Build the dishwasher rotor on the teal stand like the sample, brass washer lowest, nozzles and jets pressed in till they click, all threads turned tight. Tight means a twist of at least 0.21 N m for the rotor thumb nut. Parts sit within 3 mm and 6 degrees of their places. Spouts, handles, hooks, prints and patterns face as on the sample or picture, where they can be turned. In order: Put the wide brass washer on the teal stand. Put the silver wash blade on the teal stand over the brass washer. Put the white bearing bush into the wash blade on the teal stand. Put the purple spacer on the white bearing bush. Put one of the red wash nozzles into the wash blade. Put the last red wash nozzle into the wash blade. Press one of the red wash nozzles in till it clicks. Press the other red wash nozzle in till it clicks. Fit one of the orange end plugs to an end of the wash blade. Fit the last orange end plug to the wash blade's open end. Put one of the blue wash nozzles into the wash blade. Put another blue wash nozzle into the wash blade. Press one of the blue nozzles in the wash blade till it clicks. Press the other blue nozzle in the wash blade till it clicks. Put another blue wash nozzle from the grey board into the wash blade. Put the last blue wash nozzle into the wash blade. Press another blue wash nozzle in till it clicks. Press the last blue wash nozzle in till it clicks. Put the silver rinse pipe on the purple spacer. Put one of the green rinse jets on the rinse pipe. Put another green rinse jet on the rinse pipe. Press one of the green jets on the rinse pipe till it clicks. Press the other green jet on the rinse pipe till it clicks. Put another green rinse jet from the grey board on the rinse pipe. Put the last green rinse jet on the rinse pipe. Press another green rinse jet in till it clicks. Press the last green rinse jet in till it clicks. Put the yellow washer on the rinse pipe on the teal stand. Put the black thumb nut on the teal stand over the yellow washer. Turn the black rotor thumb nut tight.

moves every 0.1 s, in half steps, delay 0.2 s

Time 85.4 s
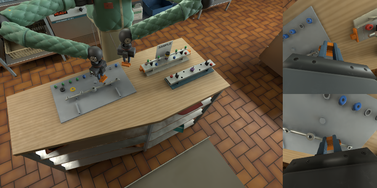C556 R442719423499600501549500587018e319633440 L485707451499600500598501479019e594613496

R608496498500470500500e612500450 L609460520500514500500
R608496498499470498500e610506457 L607462521500514500500
R609496497499470498500e613502462 L607460521500514500500
R608496498500470500500 L609460520502516499500e554502592
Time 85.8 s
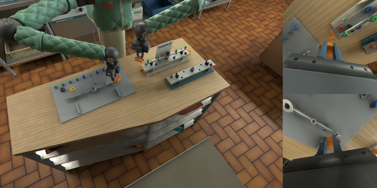C556 R465718422499600500528500596018e341631429 L509699455499600500595501468019e611612516

R606496499500472500500 L607462521502516499500
R608496498499472498500 L607464521499514498500
R606498497499470498500 L609474520499514498500e543522590
R605496498499470498500e609512487 L609482520500516500500e537524585
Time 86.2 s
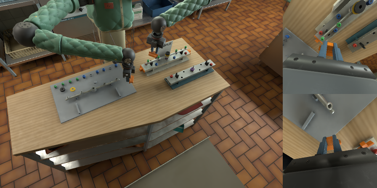C556 R489718421499600501506500600018e364631422 L532691459499600501590501457019e624611537

R606496497499470498500e613512492 L611488520500516500500e534528584
R604496496499470498500e609516497 L608494523499516498500e527528577
R602496497500470500500e609520500 L607496521500516497500e522528571
R602496497500472500500e610522504 L609496520500516497500e518526569
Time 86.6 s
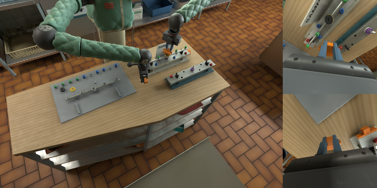C556 R512718420499600500483500599018e387632419 L557688463499600500585501447019e634616559

R604496496499472498500e609520510 L610498519500516500500
R599496497499472498500e607520514 L610502522500516500500
R580494498499476498500e589520514 L608510523499516498500
R557496500500482497500e568518512 L607518521500516497500
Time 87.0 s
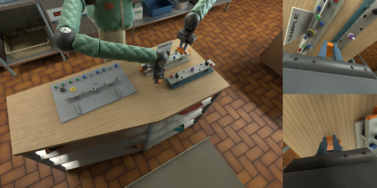C556 R535718419499600500463499593018e409635420 L581689467499600501577501437019e638622577

R527498500e538518507 L604530521500516497500
L603536519499514498500
R496498501500500500500 L603538519499514498500
L603538519500516500500
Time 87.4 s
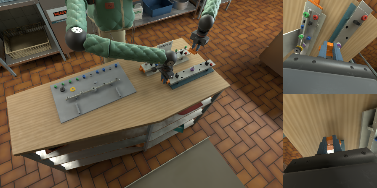C556 R546718418500600500453499588018e421636422 L604695471499600501569501428019e640628591

L601540520500516500500e501520519
R498496501 L603542522499514498500e501514514
L604540521499514498500
L601538520500514497500
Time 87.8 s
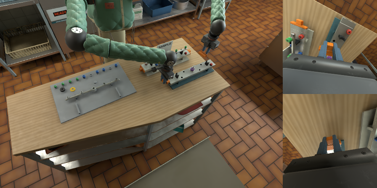C556 R546718419499600500453499588018e421636422 L627704475499600501561501421019e641635600

L603538519500514497500
L597538518499514498500
L581530516499512498500e501502484
L557520513500510500500
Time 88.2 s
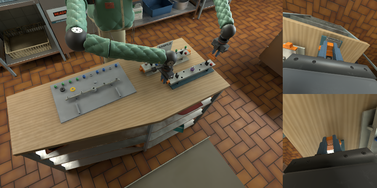C556 R546718419499600500453499588018e421636422 L650713479500600501552501415019e641638604

L529506506
hold
hold
hold
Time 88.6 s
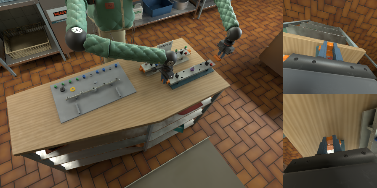C556 R546718418499600500453499588018e421636422 L661718481499600501547501412019e641639605

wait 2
L496496501
R496496501 L494494502
L494494502
hold
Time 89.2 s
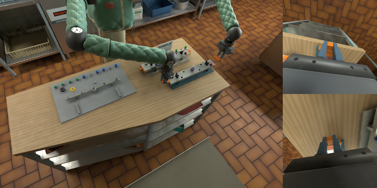C556 R546718419499600500453499588018e421636422 L660718481499600501547501412019e641639605

hold
hold
R497518502 L497516502499500498500
R498536504499500498500 L496534501499498498500
R501542504 L494542499
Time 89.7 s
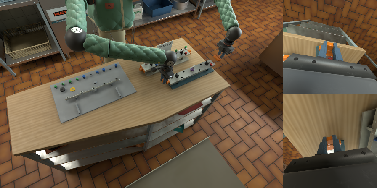C556 R546718418499600500453499588018e421636422 L660717481499600501547501412019e641639605

R504532505 L493534498
R505520506 L489522498
R509506509 L485506496
R511496509 L482496493
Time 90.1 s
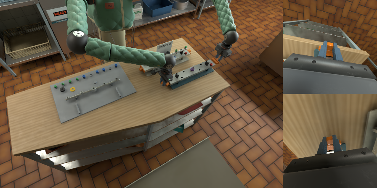C556 R546726419500600500453500588018e422641422 L659726480500600500548500412019e641641603

R511496509 L482494493
R506496505e525502507 L488496497
Re524504505
Le501494477
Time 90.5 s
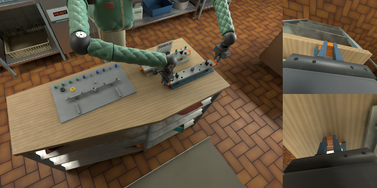C556 R549727420500600500453500588018e425642422 L657727479500600500548500412019e641641602

hold
hold
hold
R505496506e522502506 L490494497
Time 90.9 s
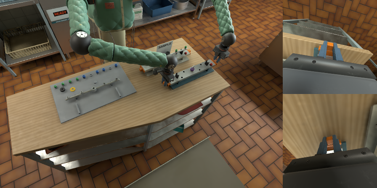C556 R549728421500600500453500588018e425643422 L656727479500600500548500412019e641640602

R513496511e530508508 L482494493
R517496513e533512508 L479494491e501498474
R518496514 L477496489e501502474
R521496515 L475498489
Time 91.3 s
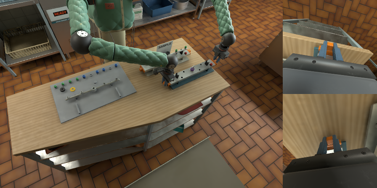C556 R550727421499600500453500588018e426642423 L656727479501600501548500412019e641639601

R521496515 L476494488
L481496491
hold
hold
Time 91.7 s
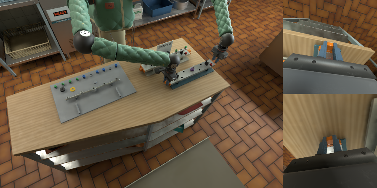C556 R552727422498600500453500588018e429642423 L653727477501600501548500412019e641640600

R505496506500500497500 L490496497498500501500
R500498503499500498500 L496496501500500500500
R498498501 L498496501
R498498501500500500515 L498496501500500500515
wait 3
R496496501 L497496502
